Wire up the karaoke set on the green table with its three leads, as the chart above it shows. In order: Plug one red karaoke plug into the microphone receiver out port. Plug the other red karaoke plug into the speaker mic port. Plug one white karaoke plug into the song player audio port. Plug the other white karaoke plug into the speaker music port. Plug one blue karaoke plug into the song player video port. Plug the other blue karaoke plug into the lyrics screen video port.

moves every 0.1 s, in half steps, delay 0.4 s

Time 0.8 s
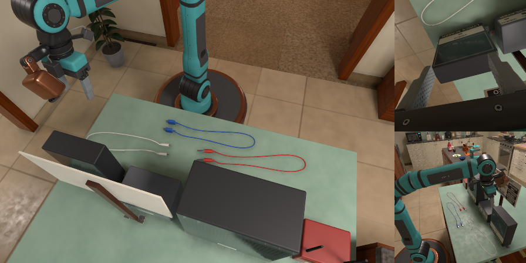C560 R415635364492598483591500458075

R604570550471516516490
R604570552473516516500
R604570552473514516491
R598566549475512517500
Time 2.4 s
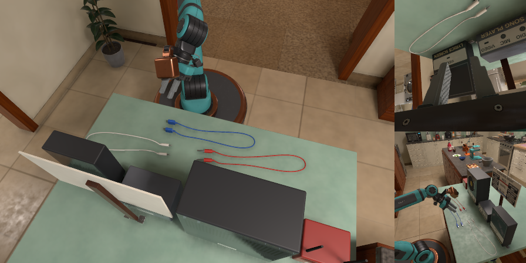C560 R467673390455571447576500435029

hold
R502498498
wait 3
R516510484500510500500
R533522467500520500500
R555538441500534500500
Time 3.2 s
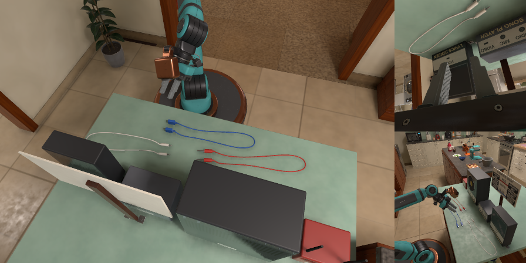C560 R467673390455572447576500435029

R568548425500542500500
R577554416500546502500
R581556415502548502500
R583556417502548502500
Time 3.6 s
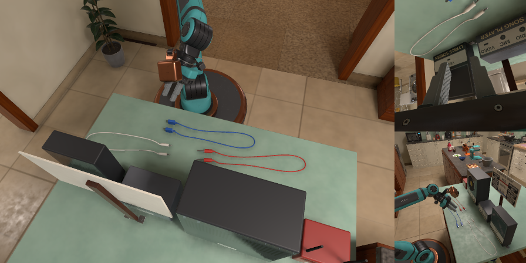C560 R471676386450572451570500428029

R583554417500550500500
R583556419500550500500
R583556419500550500500
R583556419500548502500
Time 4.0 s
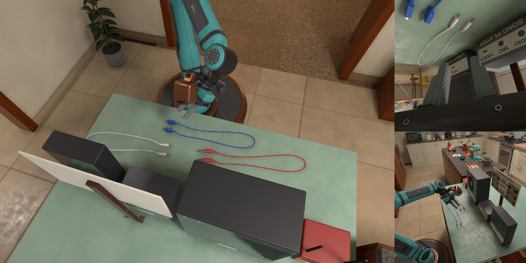C560 R483683374440571464551500414029

R583556419500548502500
R574562426500546502500
R560568436500544500500
R532568458500534500500
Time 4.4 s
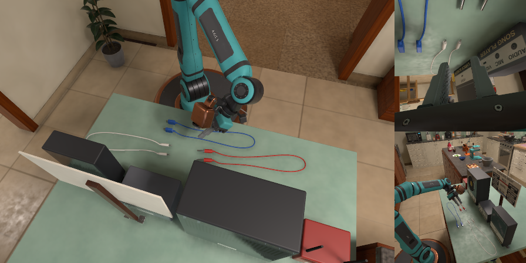C560 R497693360432571483524500403029

R509560477500522500500
R495538495
R494518501
hold
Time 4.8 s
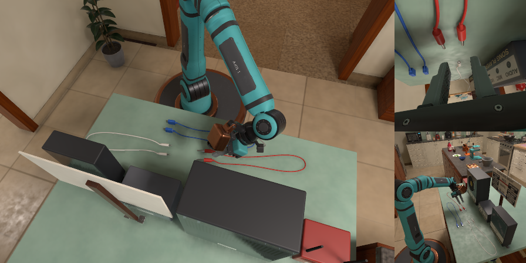C560 R509704348429570501498500400029

hold
hold
hold
hold
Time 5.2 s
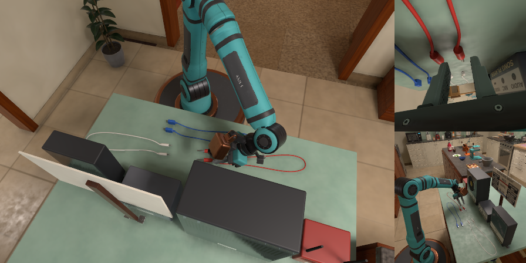C560 R509711346429570506491500400029

R497496504
hold
R495496503
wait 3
R483512506
R467526507500502500500
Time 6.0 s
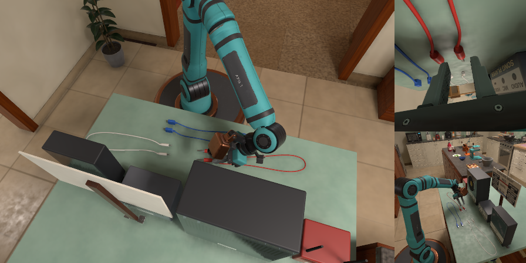C560 R509711346429570506491500400029

R461538506
R471534504
R483524504
hold
hold
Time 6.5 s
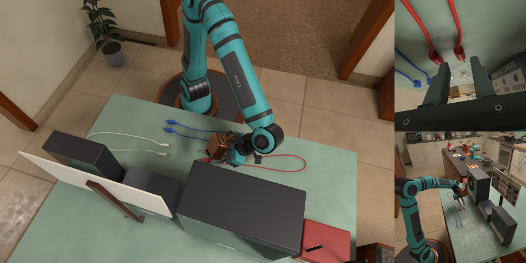C560 R507712346429570507491500400029

R500498502500500498471
hold
hold
hold
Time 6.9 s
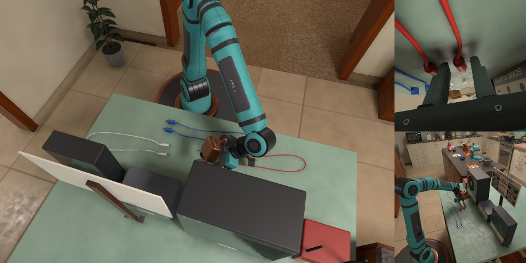C560 R503717347429570507490500400029

hold
hold
R500488502
R500476502
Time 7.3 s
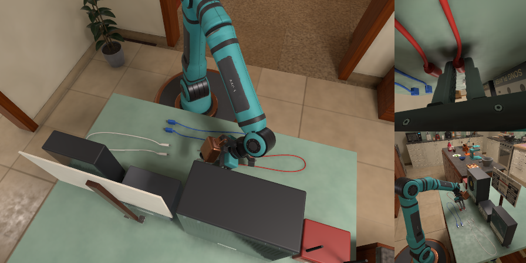C560 R503718347430571507490500400013

R502454500500494500500
R511434496500488500500
R541424482500474500500
R574428466498464502500
R604440453498456502500
R619454445498452500500
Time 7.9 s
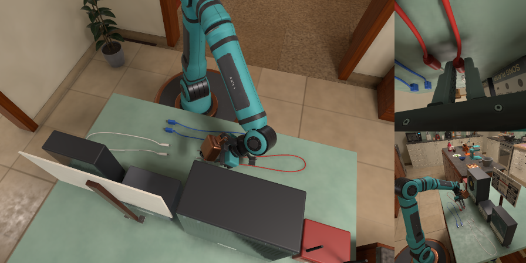C560 R503713346430571506492500400013

R628464442500450498500
R630470442500450498500
R632476443500450500500
R632480443498450500500
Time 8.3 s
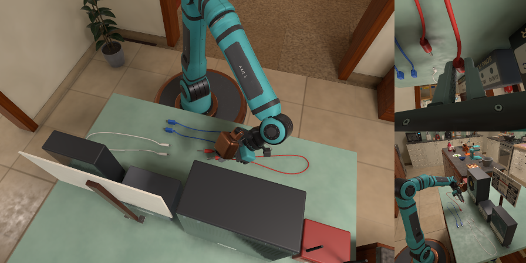C560 R516702341429570492512500401013

R634488443498450498500
R634496443500450498500
R634504443500448498500
R634512443500448498500
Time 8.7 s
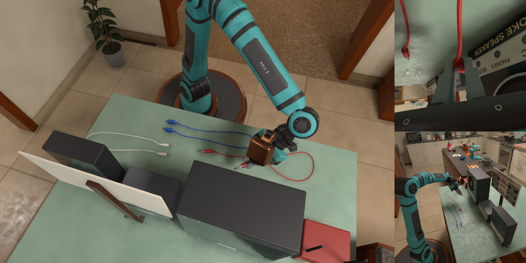C560 R538697331434570472539501408013

R634520445498448498500
R636524445498450498500
R636528445498450498500
R634530443498450498500
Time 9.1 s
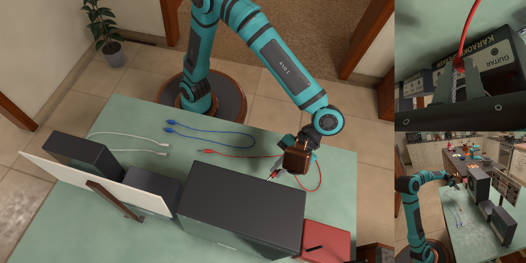C560 R560697321445571455564501423013

R613532434498452498500
R588534424500458498500
R548530424500468498500
R516524434500480498500
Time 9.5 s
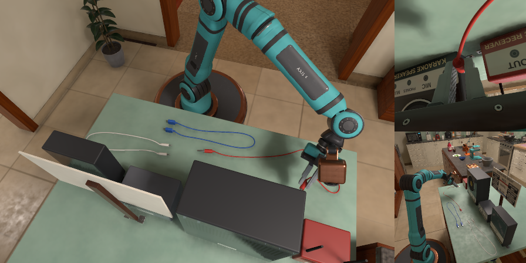C560 R583701312460571442583501444013

R496514457498490498500
hold
hold
hold
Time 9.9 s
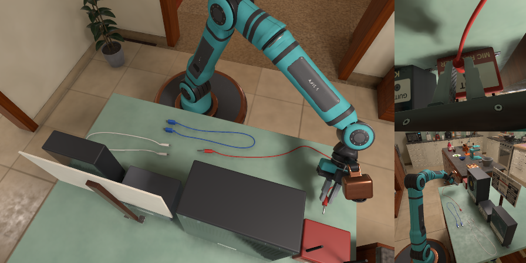C560 R597707300474571435593501465013

hold
R488494496
R479490491500498500500
R476490486
R480492485
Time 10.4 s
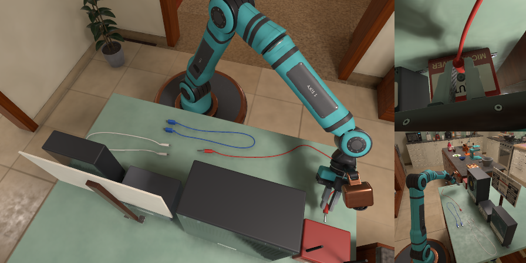C560 R597708296477571433594500467013

R488494484500500500500
R490496482
R490496482
R491496480
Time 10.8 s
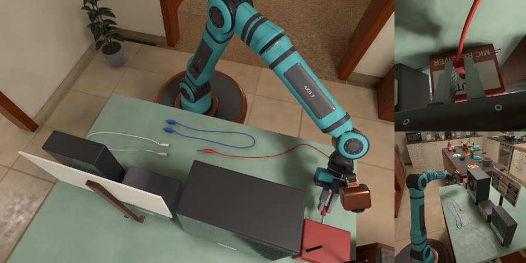C560 R594707294477571433595500468013

R491496480
R491496478
R489496478
R489496476
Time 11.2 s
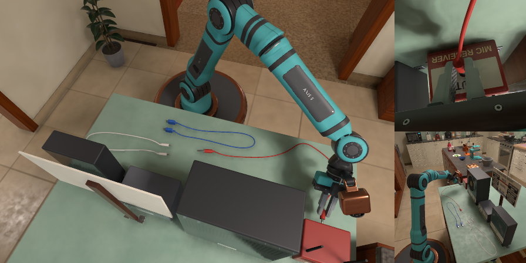C560 R592707291478571433595500468013

R489496476
R488498474
R489498476
hold
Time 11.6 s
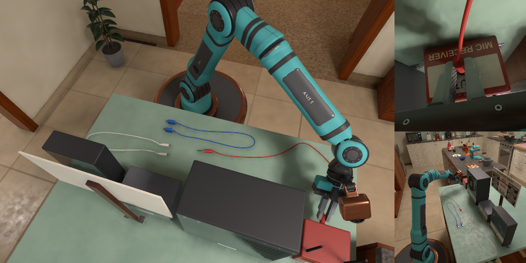C560 R591707288477571434595500468013

hold
R496496499
R499496504
R499496506
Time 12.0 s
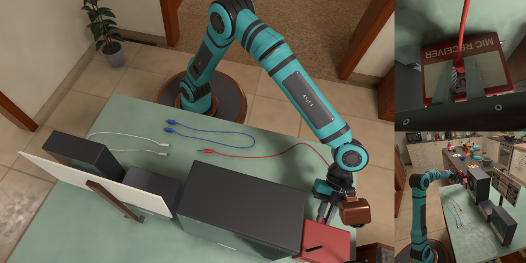C560 R590707285478572434595500468013

hold
hold
R497496504500502500515
hold
hold
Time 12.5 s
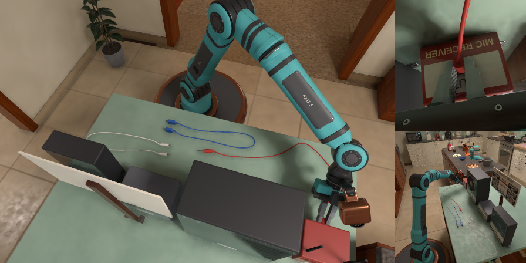C560 R590707285478571434595500468013

hold
R499494506
R505478523500504500500
R507458546498510500500
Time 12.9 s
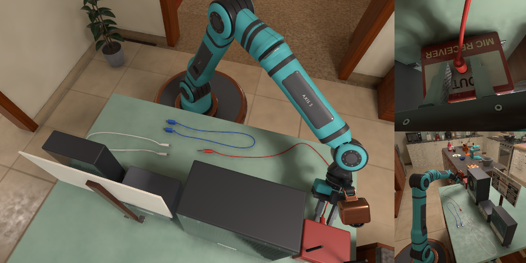C560 R590707285477571434595500468028

R497440574498520500500
R474436593498532502500
R439452598500542502500
R407468593500548502500
R390484589500550502500
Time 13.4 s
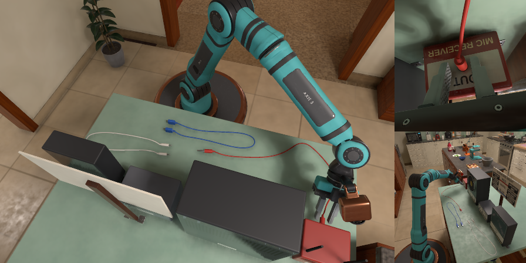C560 R591705288476571434594500466028

R382488588500550502500
R382492588500550502500
R382496588500552502500
R382500588500552502500
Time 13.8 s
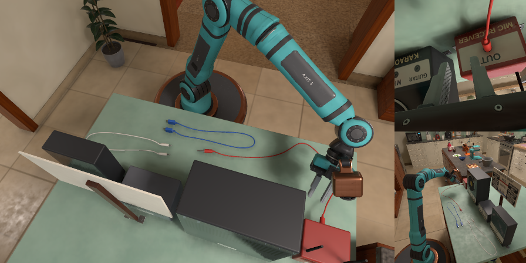C560 R583696303463570440585500447028

R382504588499552504500
R384508588499552504500
R384510588499552504500
R386516588499552504500
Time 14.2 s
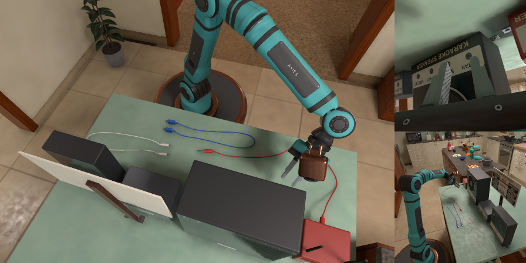C560 R564695317447570452567500426028

R386518588499552506500
R387522590501552506500
R388524588501552506500
R393532583501550506500
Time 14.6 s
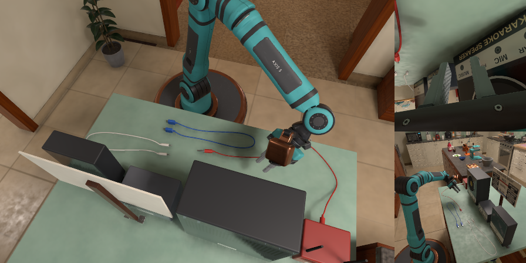C560 R545697331434569469542499409028

R400542574501544508500
R421550553501534510500
R444550534502522510500
R471536516501512508500
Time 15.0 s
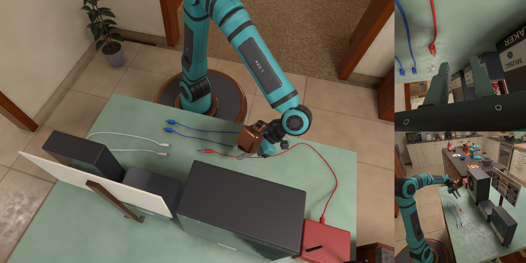C560 R526700345426567489514500401028

hold
R495504503500502502500
hold
R498498502
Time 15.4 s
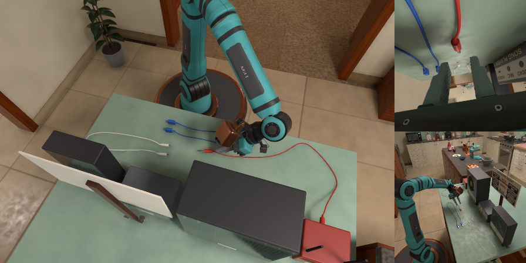C560 R512708355423563505493500400028

hold
R490506502500500502500
R475520504501500506500
R465534505501500508500
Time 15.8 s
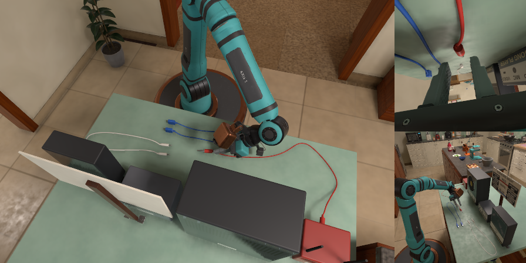C560 R510710356421561507491500400028

R467536505501500508500
R479530505
hold
R496504501
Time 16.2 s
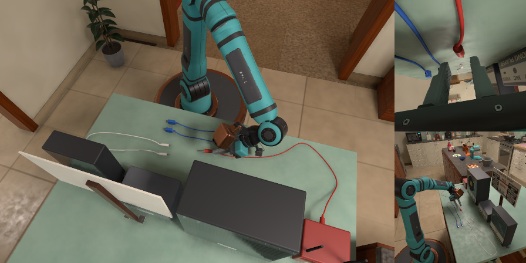C560 R509712356421561507491500400028

hold
R498498502500500500472
hold
hold
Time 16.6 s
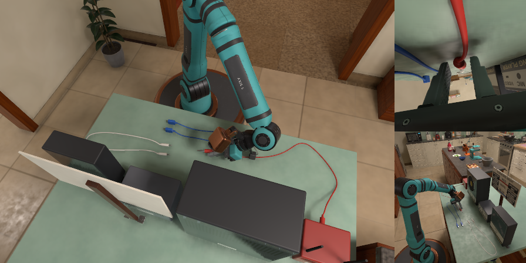C560 R505717356419558508491500400028

hold
hold
hold
R500488502
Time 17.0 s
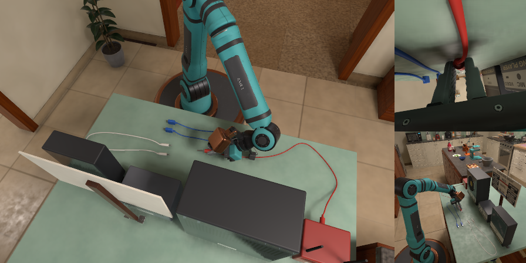C560 R504717356419557508491500400014

R500478502500498498500
R502458500499492494500
R505442497499484490500
R514434486498472486500
R526436478498464486500
R539452467500456488500
R548464463499454492500
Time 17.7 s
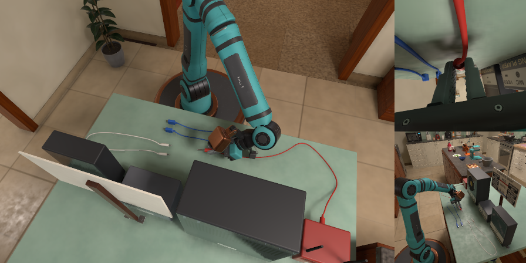C560 R504715356419558507492500400014

R553476457501452494500
R555480458501452494500
R557484458501450494500
R557488458501450496500
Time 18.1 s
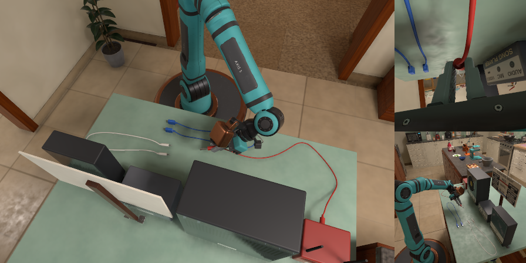C560 R508705353424564492510500401014

R557494458501450496500
R557500458500450498500
R557504458498452500500
R559510458496452501500
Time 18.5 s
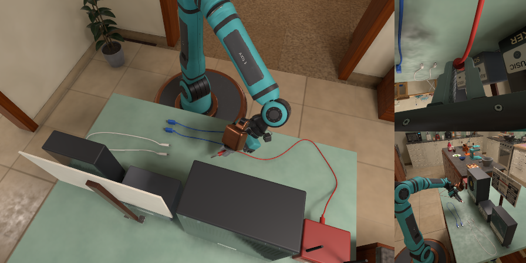C560 R517701345431567473537501407014

R559514458496452501500
R559518458496450501500
R557520460496450501500
R555522458493452503500
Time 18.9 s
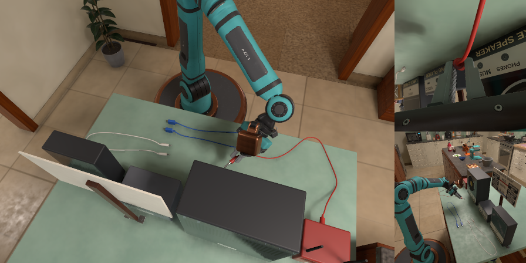C560 R527701338442568455562501421014

R542524448491454505500
R526524437489460504500
R506522434487468504500
R493516440488478502500
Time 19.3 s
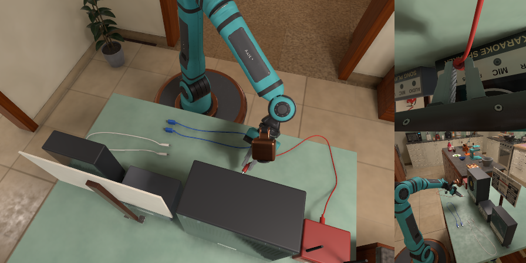C560 R537704331455566439581501441014

R491510462490486502500
R493504481
hold
hold
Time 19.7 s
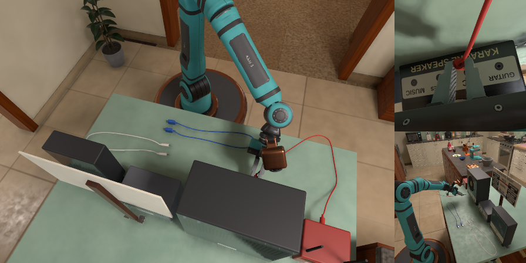C560 R543708321469561427592501462014

hold
R490490499
R481482493502502498500
R476480486
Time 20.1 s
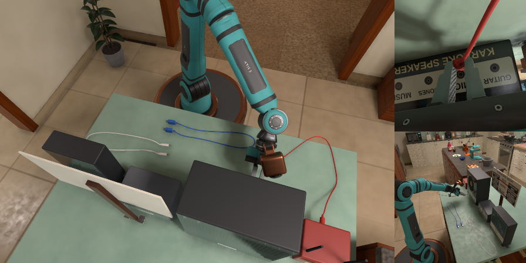C560 R542709316473558423595500468014

R478484485
R484490484500500500500
R490492482
R490494482
R491496480
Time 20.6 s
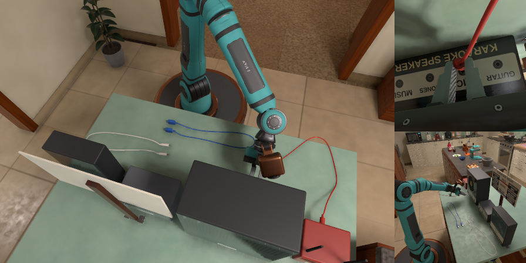C560 R540708314473559424594500467014

R489498480
R489498478
R489498478
R490498474
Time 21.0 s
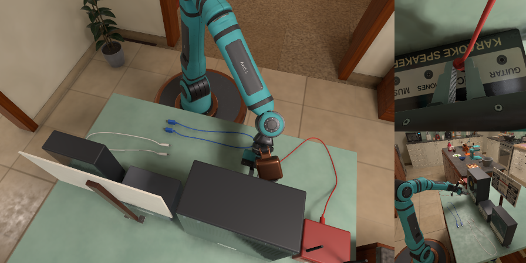C560 R538707311473559424594500467014

R489498476
R488498472
hold
hold
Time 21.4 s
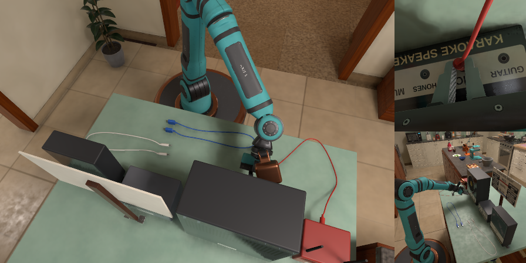C560 R537707308474559424595500468014

hold
R496496499
R499496504
R499496506
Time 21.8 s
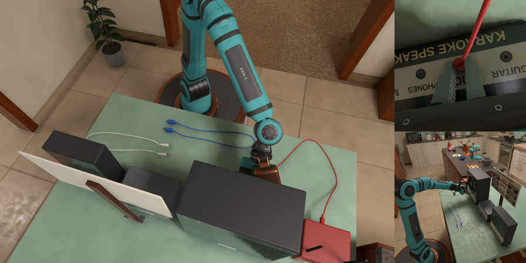C560 R536707305474559424595500467014

hold
hold
R497496504500500500514
hold
hold
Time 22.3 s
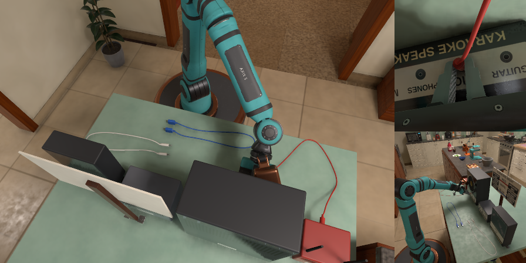C560 R536707305474559424595500467014

hold
R504488513500498500500
R511472532504494499500
R510452554509484497500
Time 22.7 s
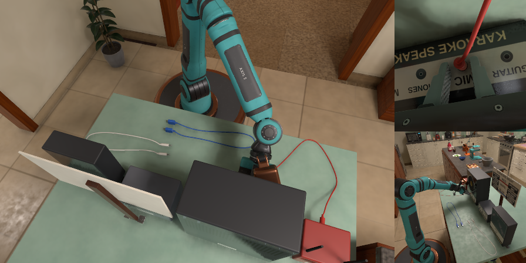C560 R535707305474559424595500468028

R501442573513472496500
R477446575512462498497
R448460565510456498500
R432478549506456499500
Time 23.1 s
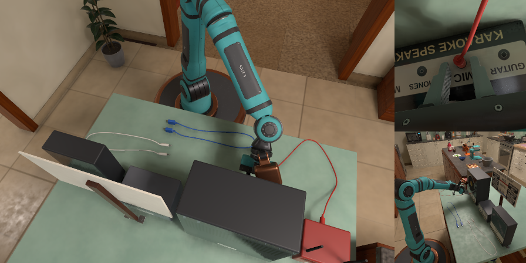C560 R537705307475560424595500469028

R430488534504460499500
R439490529502466498500
R444490526502470500500
R446492526502472500500
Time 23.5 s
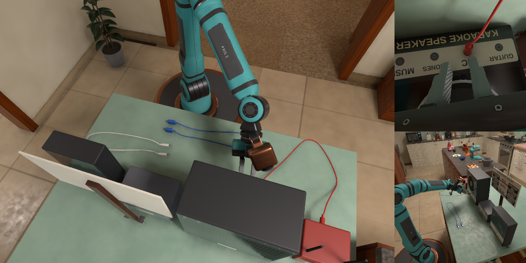C560 R532697319492566425600501490025

R448492525502472500500
R450494523502472500500
R448494525502470500500
R443496528502468502500
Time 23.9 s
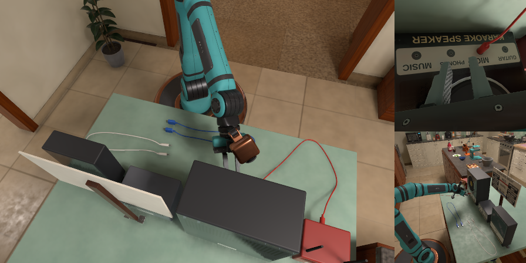C560 R522696323508567426599500510025

R437496531502466502500
R430496534504462503500
R421498539504456501500
R415498542504452501500
